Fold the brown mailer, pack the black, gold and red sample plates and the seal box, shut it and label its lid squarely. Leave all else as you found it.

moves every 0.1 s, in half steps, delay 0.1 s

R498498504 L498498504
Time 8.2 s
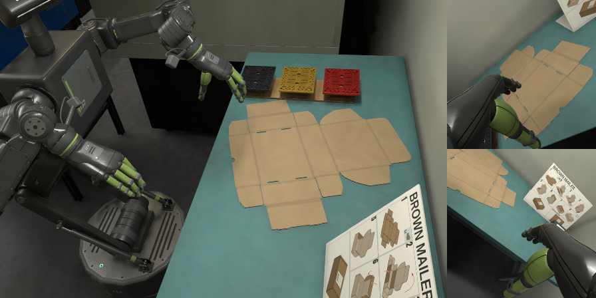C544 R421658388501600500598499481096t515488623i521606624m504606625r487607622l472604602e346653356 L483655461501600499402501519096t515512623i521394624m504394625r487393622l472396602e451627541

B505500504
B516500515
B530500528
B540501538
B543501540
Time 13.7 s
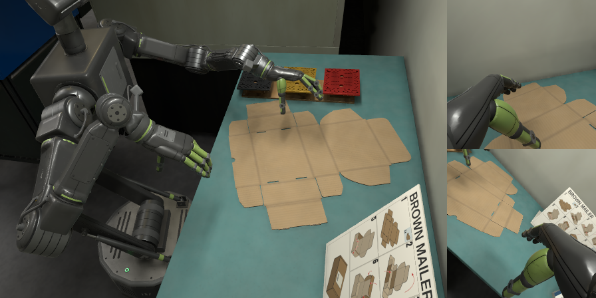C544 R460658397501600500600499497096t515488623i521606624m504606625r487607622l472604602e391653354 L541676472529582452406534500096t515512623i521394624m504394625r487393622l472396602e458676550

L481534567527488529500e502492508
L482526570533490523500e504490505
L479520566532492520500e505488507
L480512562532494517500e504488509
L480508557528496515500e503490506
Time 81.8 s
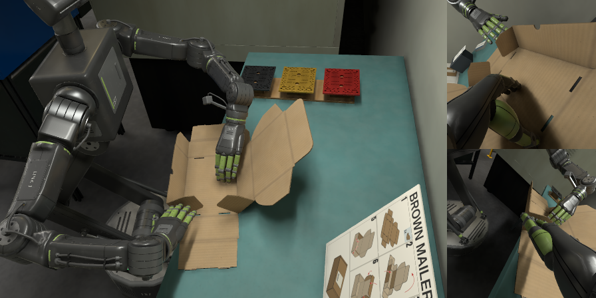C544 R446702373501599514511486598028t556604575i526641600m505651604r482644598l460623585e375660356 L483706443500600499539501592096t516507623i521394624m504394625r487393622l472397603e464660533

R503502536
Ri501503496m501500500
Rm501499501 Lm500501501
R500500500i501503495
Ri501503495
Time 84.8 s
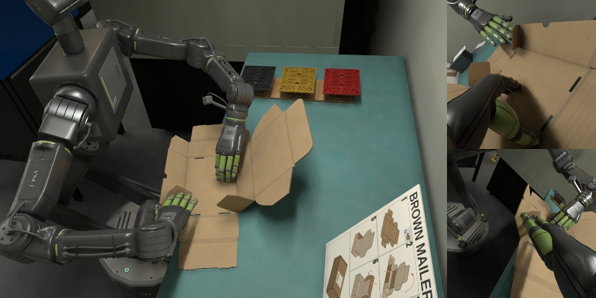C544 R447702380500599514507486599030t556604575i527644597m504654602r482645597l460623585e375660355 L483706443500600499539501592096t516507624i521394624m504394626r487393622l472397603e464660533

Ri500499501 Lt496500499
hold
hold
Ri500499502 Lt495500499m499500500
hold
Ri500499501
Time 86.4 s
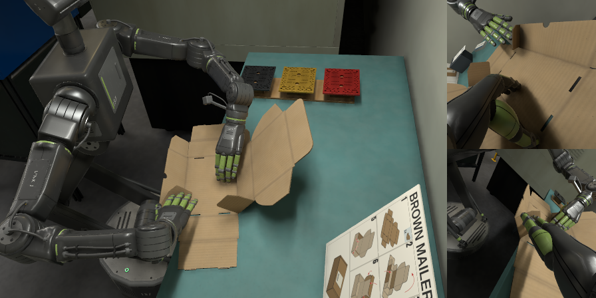C544 R447702380500599514507486599030t556604575i527644597m504654602r482645597l460623585e375660355 L483706443500600499539501592096t516507623i521394624m504394625r487393622l472397603e464660533

Ri500500499
hold
hold
Ri500499501
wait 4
Ri501500501
hold
Ri501499502
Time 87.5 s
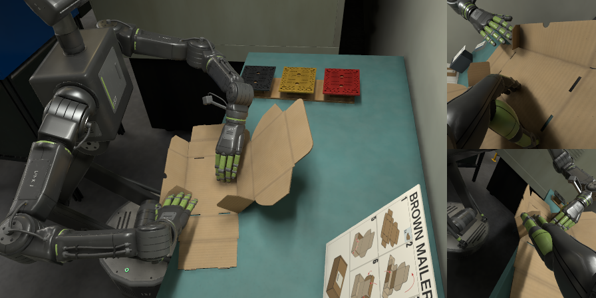C544 R447702380500599514507486599030t556604575i527643596m504654602r482645597l460623585e375660355 L483706443500600499539501592096t516507623i521394624m504394625r487393622l472397603e464660533

Ri501500500
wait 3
Ri500501500
hold
Lt497500500
Ri500501499
hold
hold
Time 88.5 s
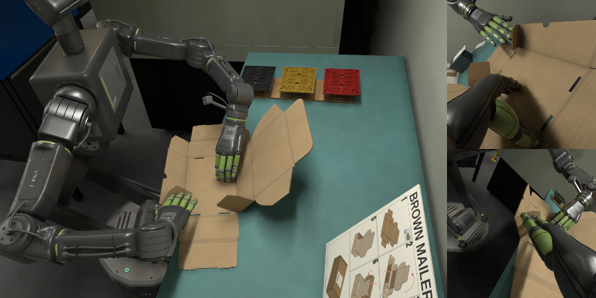C544 R447702380500599514507486599030t556604575i527644596m504654602r482645597l460623585e375660355 L483706443500600499539501592096t516507623i521394624m504394625r487393622l472397603e464660533

Ri500499501
Ri500499500
hold
hold
Ri500499501
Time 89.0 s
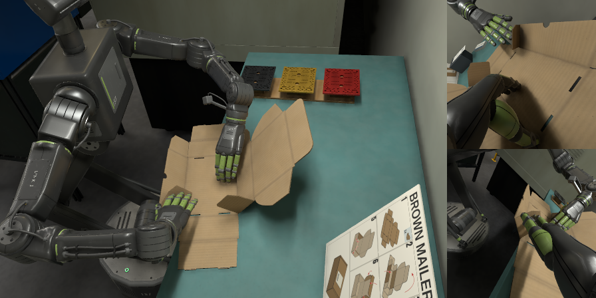C544 R447702380500599514507486599030t556604575i527644596m504654602r482645597l460623585e375660355 L483706443500600499539501592096t516507623i521394624m504394625r487393622l472397603e464660533

Ri500500501
hold
R500498479i500499501e501490498
R500496445
R501494423m500501499
R501494416i500501499m500499500 L504516505
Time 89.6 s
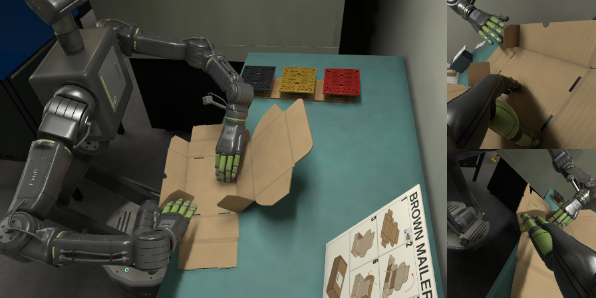C544 R447702372500599514507486599029t556604575i526643597m504654602r482645597l460623585e376658355 L483706443500600499539501592096t516507623i521394624m504394625r487393622l472397603e464660532

R511492426494506499500m500499500
R525492443488516498500 L504514505
R542494461481528497500e512478495 L503512504505500498500
R557494475478538495500e506482497 L503510504e503486490
R566492484474542493500e504486497 L501508503506500497500m499500500e505478491
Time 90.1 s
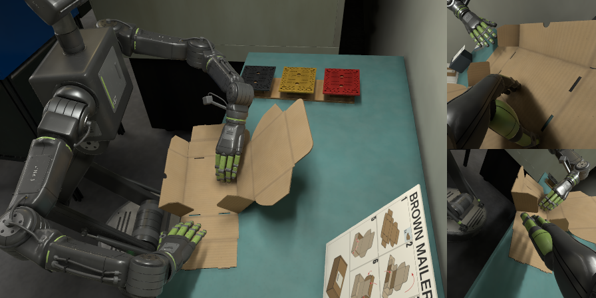C544 R453701356504600505522495597030t556604575i526644596m504653602r482645597l460623585e380652354 L483706443500600499539501592096t516507623i521394624m504394625r487393622l472397603e464659532

R568492485473544492500 L499506502508500498500e503478490
R567492487474544490500 L497504501508500498500
R567494487475542491500 L497502501508500498500
R560502490477536492500 L497502501508500498500t499502499m500500501
R550516493483528493500 Lt501503500m500500501
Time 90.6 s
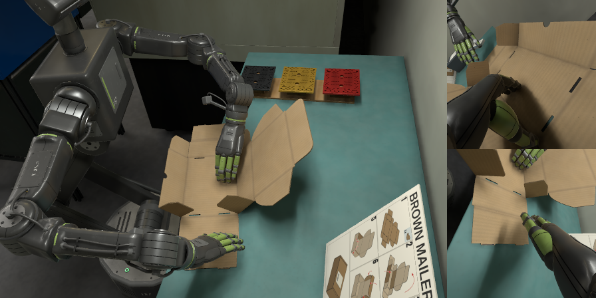C544 R472700350507597479558513580030t556604575i526644596m504653602r482645597l460623585e383646353 L483706443501600503539497592096t513507623i521394624m504394625r487393622l472397603e465655531

R534534496489518496500 L497504501t502504500
R522546498495508497500 Lt502503500
R504542500
R487526502
R475510504m500499502 Lt500501500
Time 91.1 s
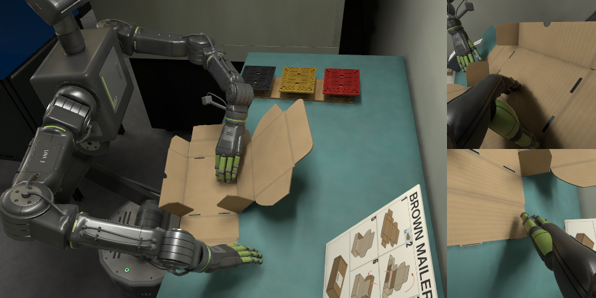C544 R479709349506596471568517572030t556604575i526644596m504654601r482645597l460623585e392634353 L483706442501600503539497592096t515511623i521394624m504394625r487393622l472397603e465655530

R465506506500502500500m501499502 L499504502
R462504507499504502500i501499501m502499502 L504504502
R460502506499506502500i501499502m502498503 L506504501
R459502505498506504500i502498502 L506506501m499499501
R457500504498506504500m502498503 L505504503504498497500
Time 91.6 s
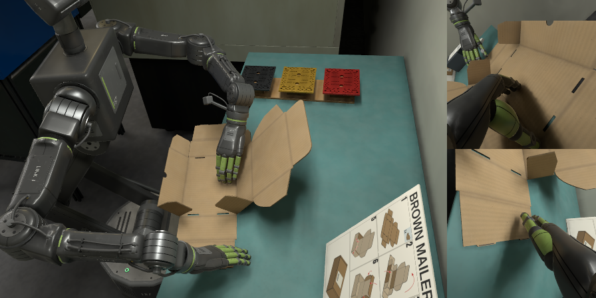C544 R470710349507596472571515569032t556604575i525645595m503655600r482645597l460623585e380652354 L484706442501600504540496592096t515512623i521394624m504392625r487393622l472397603e465654530

R455500503498506504500i503499501m502499502 L505504503m499502501
R455502503498506504500i503498502m502499502 L506506501
R467502502498504504500i503498503m502497504 Lm499504501
R483502502i503497504m502497503 Lm499504501
R492502502 L501506503m499505501
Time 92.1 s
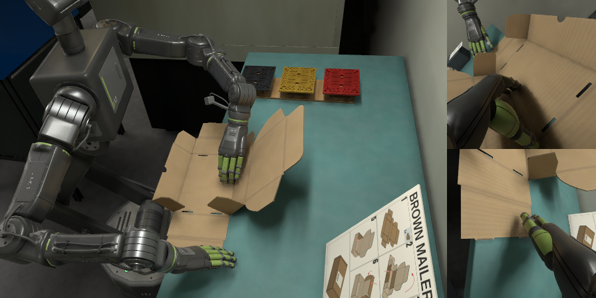C544 R461710349505596472575515565031t556604575i526645595m504655600r482645597l460623585e370664357 L485706442501600504539496592096t515513623i521394624m504391625r487393622l472397603e465654529

Ri503496504
Rm501497503 Lm499506501
Rm501496503
hold
Rm501496503 Lm499506501
Rm501499502
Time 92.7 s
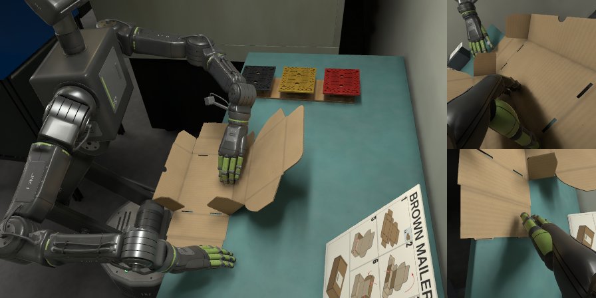C544 R461710349505596472575515565030t556604575i527644596m505652602r482645597l460623585e370664357 L485706442501600503539496592096t515513623i521394624m504392625r487393622l472397603e465654528

Ri503496504m501500501
hold
Rm501496504
Rm500497504 Lm500506502
Ri502496504m500496504
Ri502496504m500497504
Ri502496505m501498503
Ri502496505
Ri502496504m501498502
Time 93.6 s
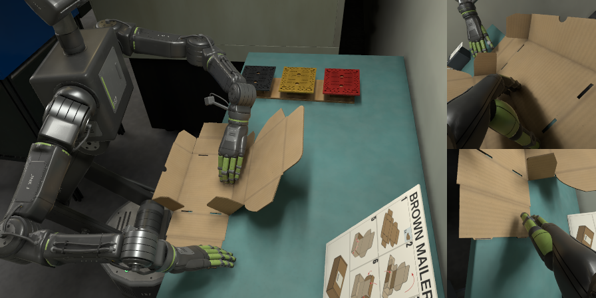C544 R461709349505596472575515565029t556604575i527643597m505653603r482645597l460623585e370664358 L485706442501600503539496592096t515513623i521394624m504394625r487393622l472397603e465654528

Ri502497504m500499501
Ri502497503
Rm500498501
Ri501493507m500499501
Ri502498502m500499501
hold
